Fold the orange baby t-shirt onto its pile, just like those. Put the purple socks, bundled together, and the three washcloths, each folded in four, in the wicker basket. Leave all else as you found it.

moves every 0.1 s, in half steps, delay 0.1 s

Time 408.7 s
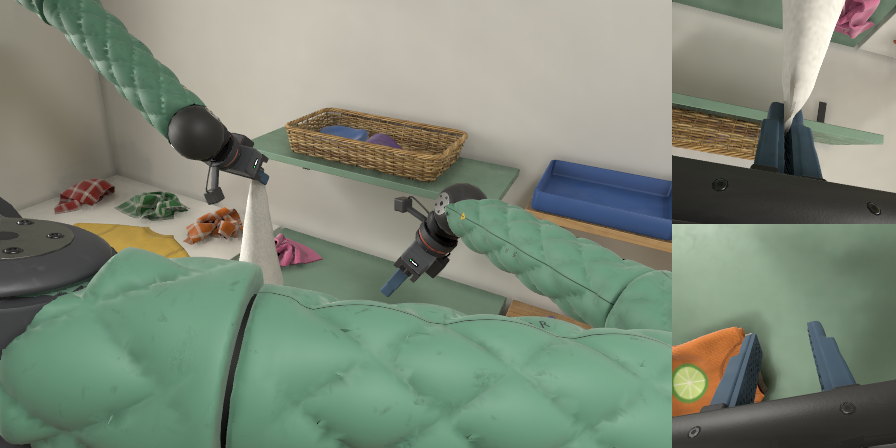C528 R530636444457587525550500587040e582570307 L467600483539564567414500550003e347499492

hold
hold
hold
hold
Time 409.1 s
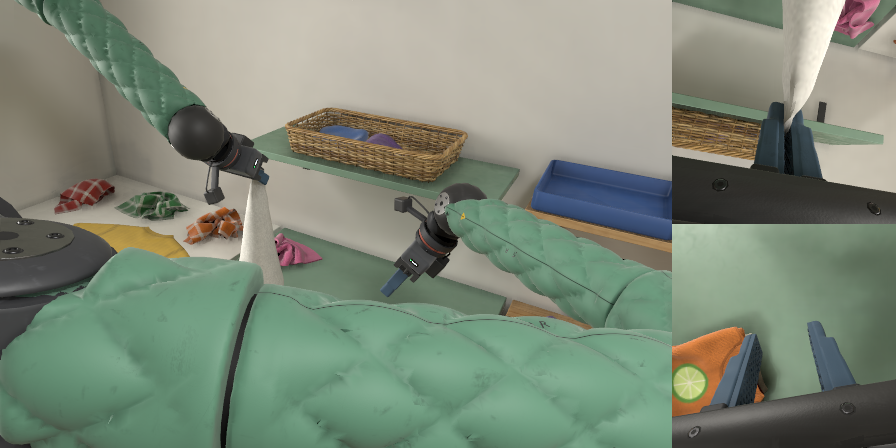C528 R530636444457587525550500587040e582570307 L467600483539564567414500550003e347499492

hold
hold
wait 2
R496500497 L497498499500504500500
R495502496503500501500 L497496499498508501500
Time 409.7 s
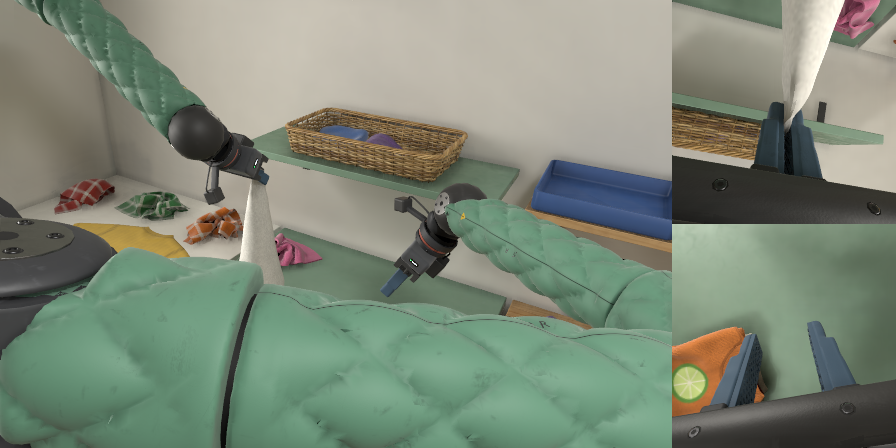C528 R530636443457587525550500587040e582570307 L467600483539564566414500551003e347499492

R495504494505500504500 L497496499497514499500
R493506495504502507500 L499496498497518499500
R492510493504502507500 L499496498497522499500e474506502
R491512491504500507500 L499496498497524499500
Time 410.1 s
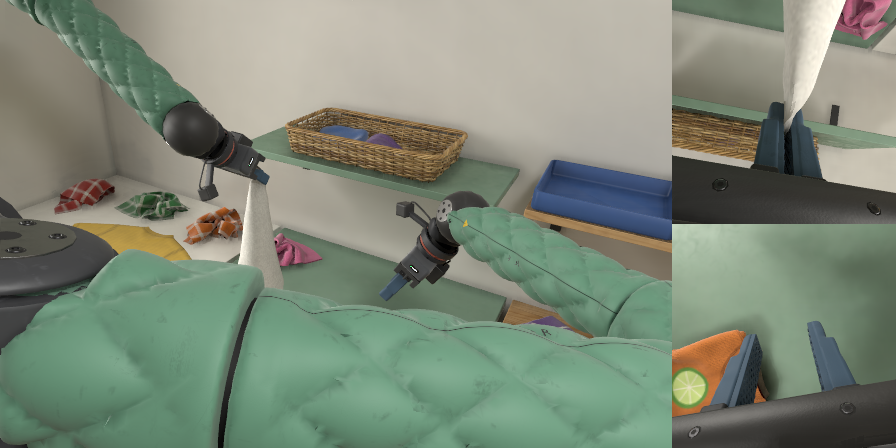C528 R530638443454584528551500586040e582571305 L467599483545565561419501559003e343499493

R491512491505500509500 L499496498497526499500
R492512493506500508500 L499496498499526498500
R493514490506500508500 L499496498499526498500
R493512490505500509500 L498496496499526498500e464528509
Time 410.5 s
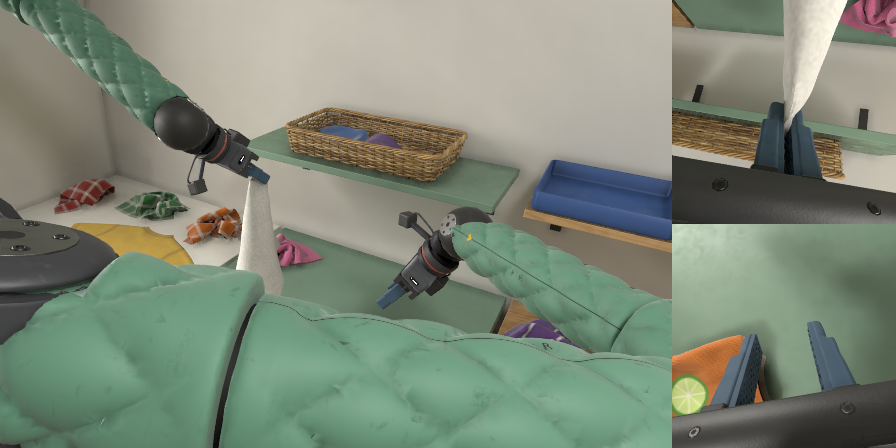C528 R528641441449580531551499586040e582573302 L467599483556565551432502573003e334500493

R491512491505500509500 L498496496497526499500e459540512
R490510494505500509500 L499496498499524498500
R491510491505500509500 L500496500499524498500
R493510490506500508500 L501496497500526500500
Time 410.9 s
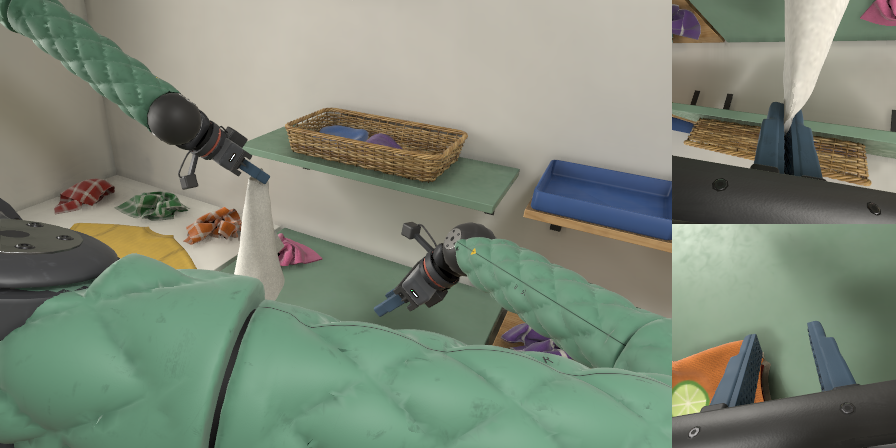C528 R527644439443575533551500586040e581576299 L468599483566565538448503585003e324505493

R491508491506500508500 L500496496502526499500
R491510491505500509500 L498496496503524501500
R491508491504500507500 L499496498503524501500
R491508491504500507500 L499496498503522501500e509474491
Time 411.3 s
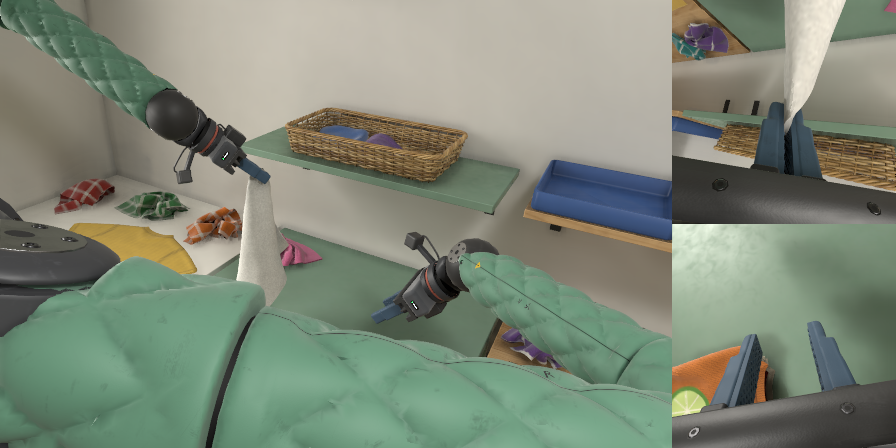C528 R526647437439570536551500586040e581578296 L469599482571565526464501593003e320502492

R489508492505500509500 L499496498503522501500
R490508494506500508500 L498494496503524501500
R491508491506500508500 L498496496503524501500
R489506492505500509500 L497496499503524501500
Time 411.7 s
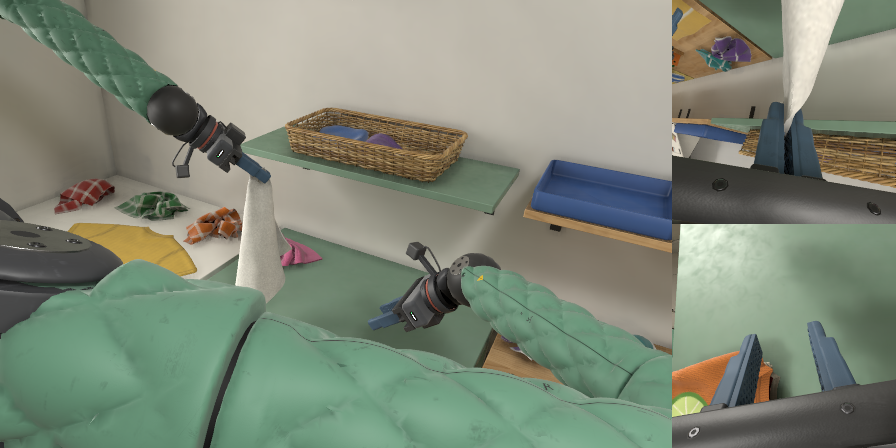C528 R524649436434565539550500586040e580580294 L469598482574565515481499598003e321496489

R490506494504500507500 L499496498503524501500
R488506495505500506500 L499496498503524501500
R487506493506500508500 L499496498501524502500
R487506493505500509500 L499496498501524502500
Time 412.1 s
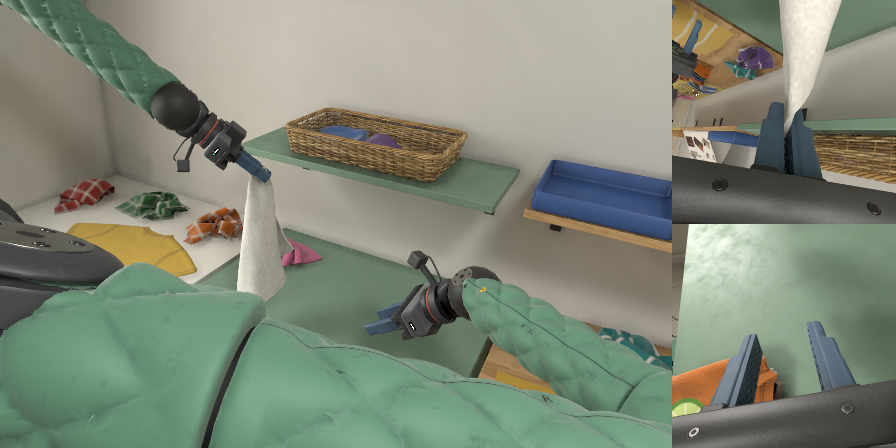C528 R522651435431559541550499586040e579582292 L469598482575566503499497600003e325487485

R488504495504500507500 L500494496500524500500
R486506494504500507500 L501496497500524500500
R487504496504500507500 L499496498500520500500e530494501
R489502497503500505500 L497498499500516500500
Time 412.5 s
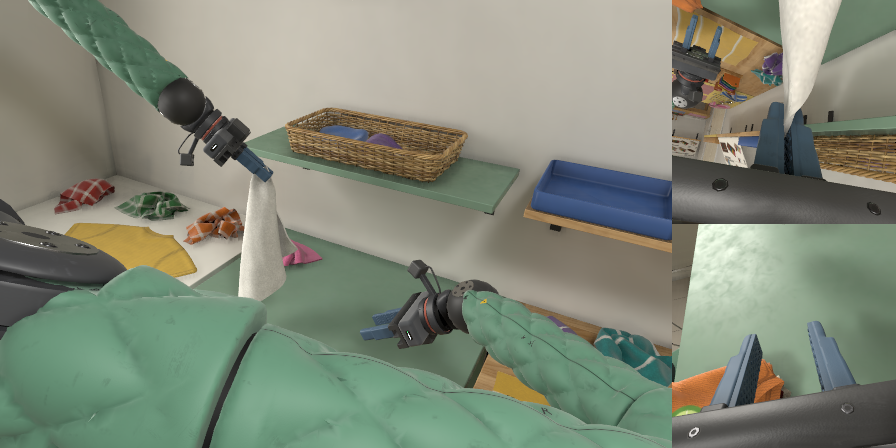C528 R520653434428555542551500586040e579584291 L470598482575566492514497599003e330481482

R490500498505500504500 L496498500500516500500
R487502497505500504500 L495498498498518501500e511518512
R487504496504500507500 L498496496497520499500
R486504494504500507500 L501496497497524499500
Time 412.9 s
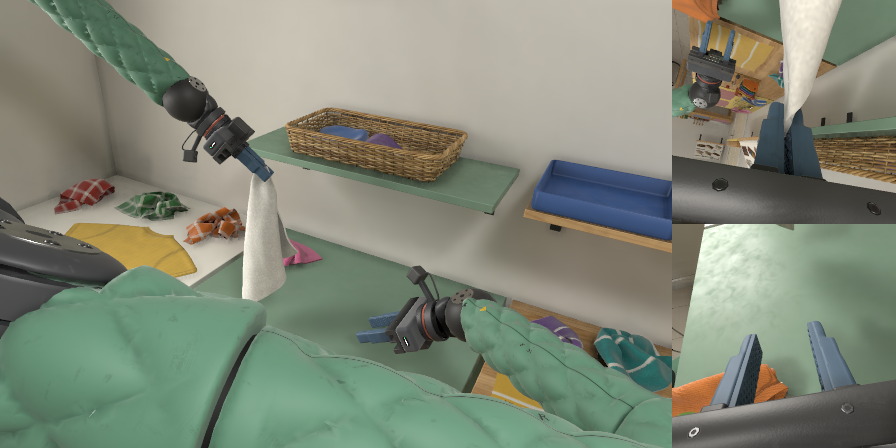C528 R518654433425550544551500586040e578587290 L470598481573566480528498596003e330483483

R487504496504500507500 L501496497497526499500e522518513
R487504496504500507500 L501494497497526499500
R487502496504500507500 L498496496497522499500e511534521
R487500496505500504500 L496496497499518498500
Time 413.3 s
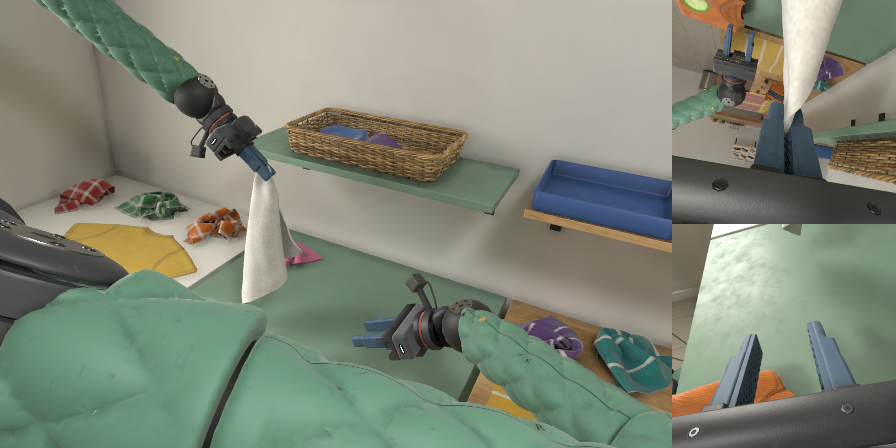C528 R516656433423545545551500586040e577589289 L471597481569565468542500591003e332484484

R489500497504500503500 L496496500499514498500e504538521
R493498499502500504500 L497496499497508499500
hold
R497496499500500500500
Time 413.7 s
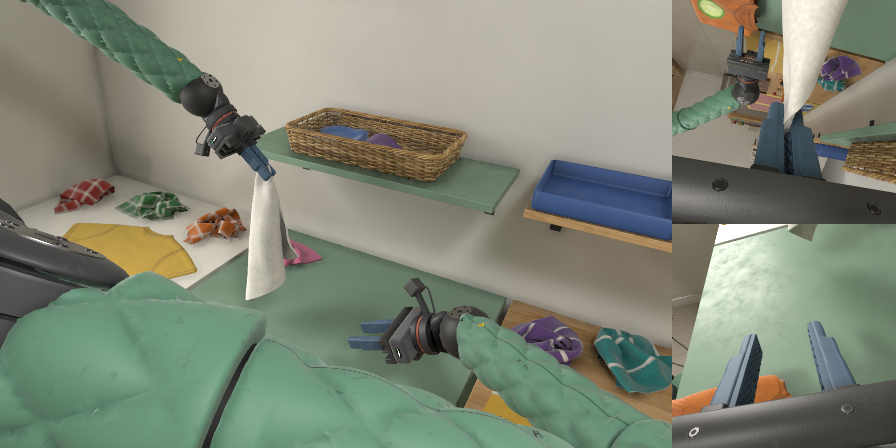C528 R515656432422542546551500586040e577590289 L471597481566564461550501587003e330490487

hold
hold
hold
R497498499
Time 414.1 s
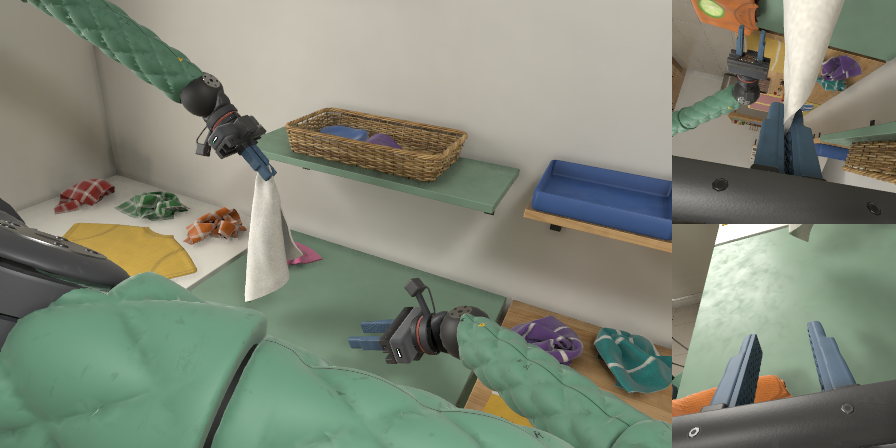C528 R515656432422542546551500586040e577590289 L471597481566564462550501587003e330490487

hold
hold
hold
hold
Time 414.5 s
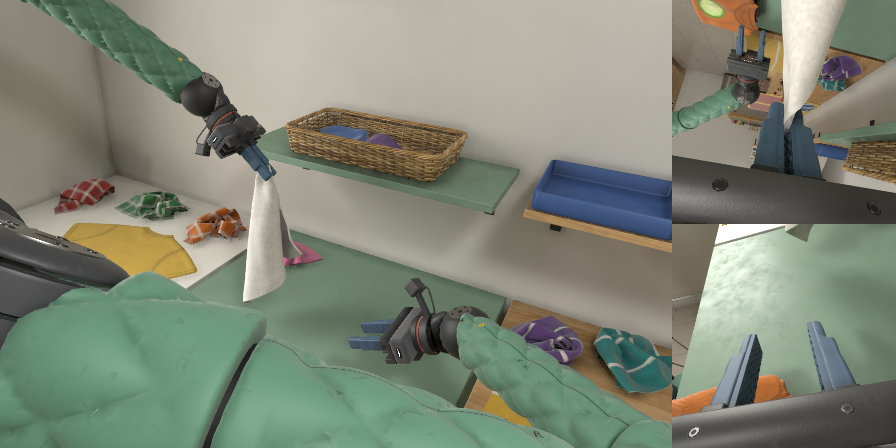C528 R515656432422542546551500586040e577590289 L471597481566564462550501587003e330490487

hold
hold
hold
hold
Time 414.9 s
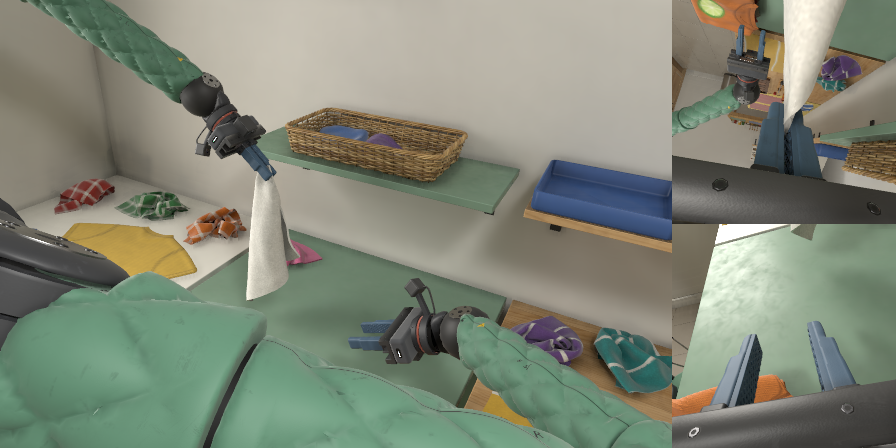C528 R515656432422542546551500586040e577590289 L471597481566564462550501587003e330490487

hold
hold
hold
hold
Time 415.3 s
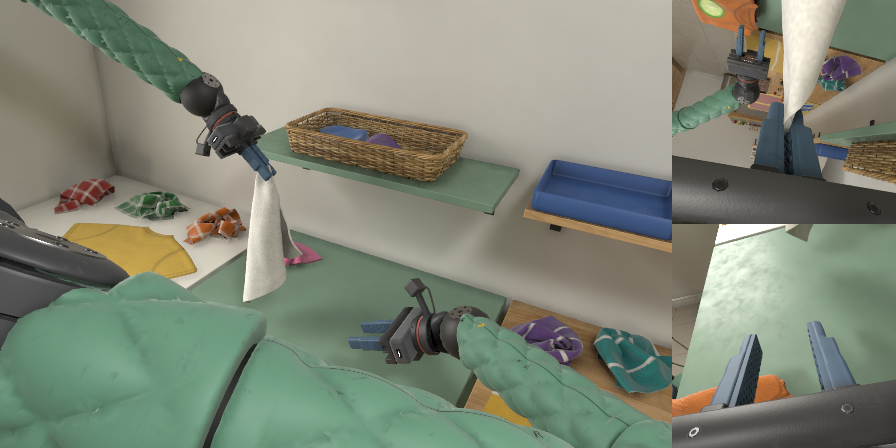C528 R515656432422542546551500586040e577590289 L471597481566564462550501587003e330490487

hold
hold
hold
hold
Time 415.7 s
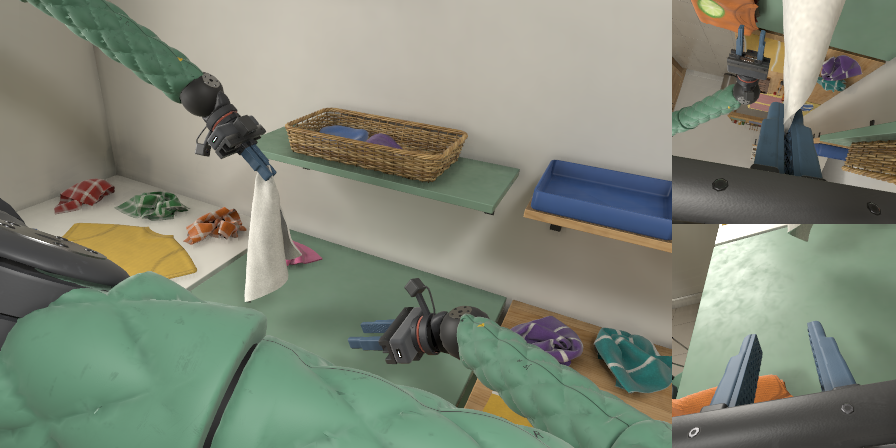C528 R515656432422542546551500586040e577590289 L471597481566564462550501587003e330490487

hold
hold
hold
hold
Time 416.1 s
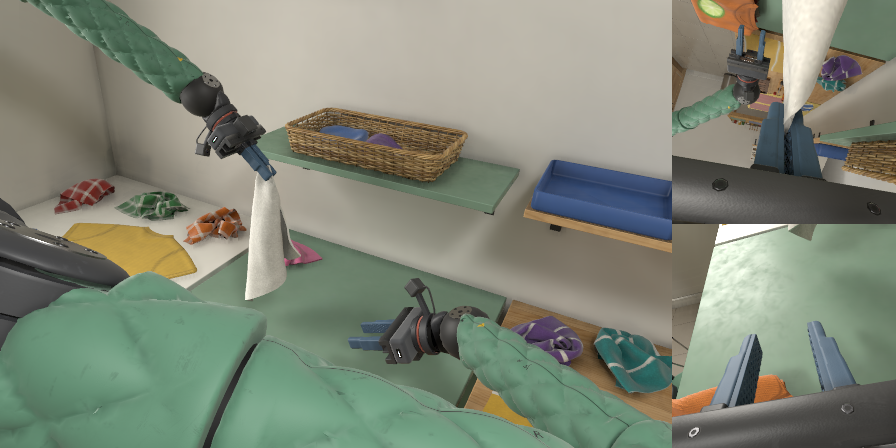C528 R515656432422542546551500586040e577590289 L471597481566564462550501587003e330490487

hold
hold
hold
hold
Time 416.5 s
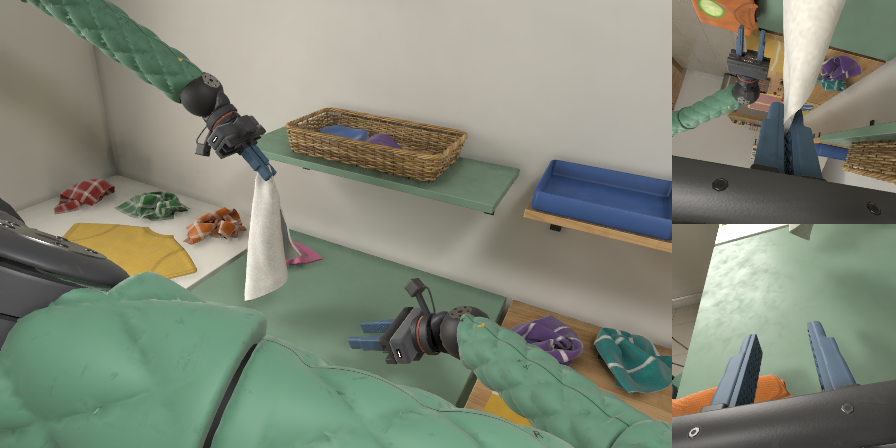C528 R515656432422542546551500586040e577590289 L471597481566564462550501587003e330490487

hold
hold
hold
hold
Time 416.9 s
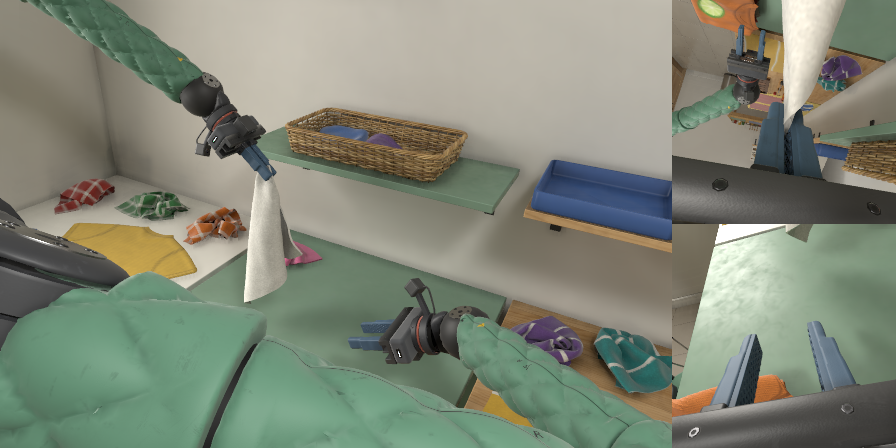C528 R515656432422542546551500586040e577590289 L471597481566564462550501587003e330490487

R498490505
R499482516501500502500
R498472528502500504500e503504532
R499464537502500504500
R498460544504500503500
